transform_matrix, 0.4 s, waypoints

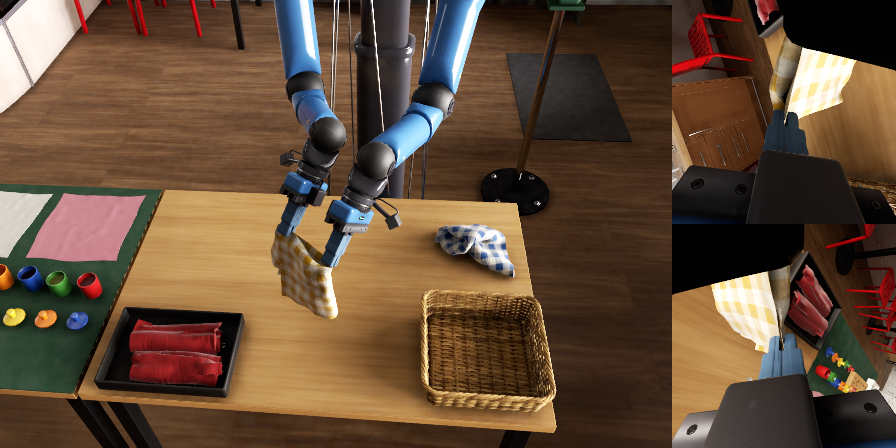R 609 -125 240, 55 -34 -76, 65 -40 65, 4. L 678 -15 240, 55 -34 -76, -65 40 -65, 2. Base. Camera 1449 165 1156, -68 -15 -72, -18 98 -3
right matrix: 0.523 0.647 0.554 0.609 0.852 -0.397 -0.341 -0.125 0.000 0.650 -0.760 0.240; gripper: 0.004
left matrix: -0.522 -0.648 0.554 0.678 -0.853 0.397 -0.340 -0.015 0.001 -0.650 -0.760 0.240; gripper: 0.002
base: 0.000 0.000 0.000

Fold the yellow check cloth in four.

right matrix: 0.597 0.542 0.591 0.590 0.802 -0.405 -0.439 -0.150 0.002 0.736 -0.677 0.226; gripper: 0.000
left matrix: -0.597 -0.543 0.591 0.669 -0.802 0.405 -0.438 -0.048 -0.002 -0.736 -0.677 0.226; gripper: 0.006
